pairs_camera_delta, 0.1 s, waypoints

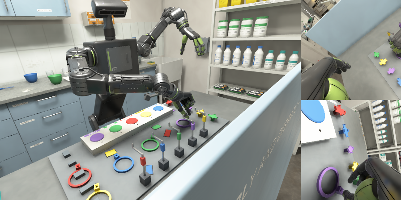R 174 67 749, 51 85 13, 43 -38 82, 8, tips 15 30 123, 16 63 124, 6 44 73, -10 40 66, -21 39 59. L 219 -256 891, 6 92 39, -67 -25 70, 96, tips 15 12 123, 21 -106 124, 4 -106 125, -13 -107 122, -28 -104 102. Base. Camera 423, -6 -92 -39

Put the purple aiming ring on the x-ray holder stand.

R: position x=+14 y=+25 z=+2 rotation rx=-0.7 ry=+0.2 rz=+0.2 grip=+7 thumb thumb_x=-1 thumb_y=-5 thumb_z=+1 index index_x=-1 index_y=+5 index_z=+1 middle middle_x=+0 middle_y=+0 middle_z=+0 ring ring_x=+0 ring_y=+0 ring_z=+1 little little_x=+1 little_y=+0 little_z=+0 | L: position x=-1 y=+0 z=+0 rotation rx=+0.0 ry=+0.0 rz=-0.1 | base forward=+0 left=+0 turn_left=+0.0
